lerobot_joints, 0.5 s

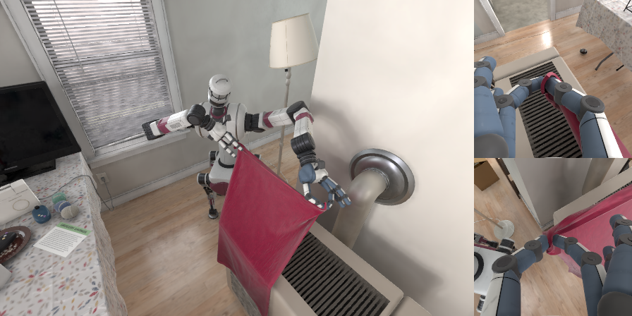R joints 139 12 110 87 122 70 -115, 559 161 1061, -19 70 -69, 96 27 2, 0, tips 0 -13 145, 23 78 145, 0 5 147, -23 78 145. L joints 169 42 38 62 -89 -39 126, 913 519 1060, 80 29 -52, 29 -95 -8, 0, tips 0 -1 141, 23 -78 145, 0 -16 146, -23 -78 145. Torso joints 27. Camera 1455 346 1615, -80 -16 -57, -18 98 -3
{"right_j1.pos": 139.1, "right_j2.pos": 11.6, "right_j3.pos": 110.2, "right_j4.pos": 87.1, "right_j5.pos": 121.9, "right_j6.pos": 70.1, "right_j7.pos": -114.9, "right_grip.pos": 0, "right_thumb_x.pos": 0.0, "right_thumb_y.pos": -12.5, "right_thumb_z.pos": 144.7, "right_index_x.pos": 23.0, "right_index_y.pos": 77.9, "right_index_z.pos": 145.3, "right_middle_x.pos": 0.0, "right_middle_y.pos": 5.1, "right_middle_z.pos": 147.1, "right_ring_x.pos": -23.0, "right_ring_y.pos": 77.9, "right_ring_z.pos": 145.4, "left_j1.pos": 168.7, "left_j2.pos": 41.9, "left_j3.pos": 38.4, "left_j4.pos": 61.6, "left_j5.pos": -88.7, "left_j6.pos": -38.8, "left_j7.pos": 126.0, "left_grip.pos": 0, "left_thumb_x.pos": 0.0, "left_thumb_y.pos": -1.2, "left_thumb_z.pos": 141.4, "left_index_x.pos": 23.0, "left_index_y.pos": -78.0, "left_index_z.pos": 145.2, "left_middle_x.pos": 0.0, "left_middle_y.pos": -16.2, "left_middle_z.pos": 145.6, "left_ring_x.pos": -23.0, "left_ring_y.pos": -77.7, "left_ring_z.pos": 145.4, "t1.pos": 27.0}

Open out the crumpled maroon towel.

{"right_j1.pos": 138.1, "right_j2.pos": 8.7, "right_j3.pos": 111.1, "right_j4.pos": 86.4, "right_j5.pos": 123.3, "right_j6.pos": 70.0, "right_j7.pos": -116.9, "right_grip.pos": 0, "right_thumb_x.pos": 0.0, "right_thumb_y.pos": 17.0, "right_thumb_z.pos": 126.9, "right_index_x.pos": 23.0, "right_index_y.pos": 77.0, "right_index_z.pos": 145.3, "right_middle_x.pos": 0.0, "right_middle_y.pos": -38.8, "right_middle_z.pos": 112.3, "right_ring_x.pos": -23.0, "right_ring_y.pos": 77.0, "right_ring_z.pos": 145.3, "left_j1.pos": 169.2, "left_j2.pos": 46.0, "left_j3.pos": 42.6, "left_j4.pos": 63.2, "left_j5.pos": -91.9, "left_j6.pos": -44.0, "left_j7.pos": 124.1, "left_grip.pos": 0, "left_thumb_x.pos": 0.0, "left_thumb_y.pos": -22.3, "left_thumb_z.pos": 126.3, "left_index_x.pos": 23.0, "left_index_y.pos": -77.9, "left_index_z.pos": 145.3, "left_middle_x.pos": 0.0, "left_middle_y.pos": 24.3, "left_middle_z.pos": 119.5, "left_ring_x.pos": -23.0, "left_ring_y.pos": -77.4, "left_ring_z.pos": 145.5, "t1.pos": 26.4}
